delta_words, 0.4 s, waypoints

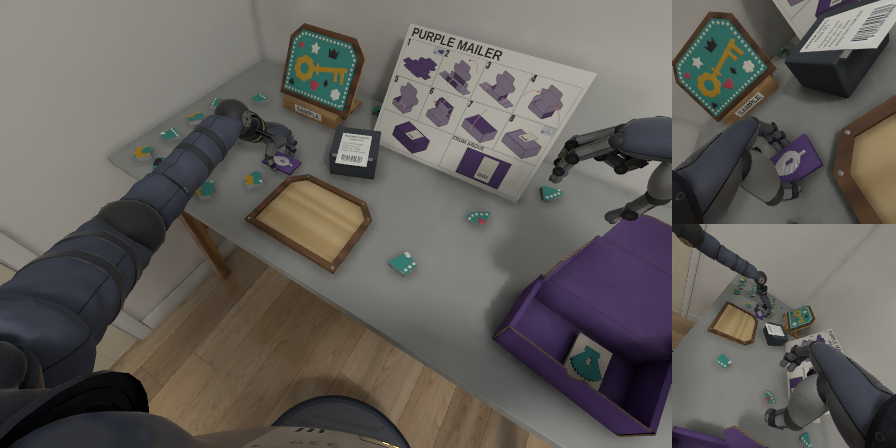R 330 307 271, -11 99 13, -62 -17 76, 65, tips 15 7 124, 23 86 125, 6 87 125, -10 41 66, -21 39 60. L -148 587 640, -2 100 3, -53 2 -85, 51, tips 15 -13 124, 23 -79 125, 7 -79 125, -10 -40 62, -21 -39 56. Base. Camera 602, 0 81 58, 100 0 0

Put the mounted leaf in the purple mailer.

R tipaway 0 close 1t500500500i500500500m500500500r500500500l501500500 L up 5 tipaway 0 close 14t500494499i500503499m500503499r500499497l500499497 B500500500
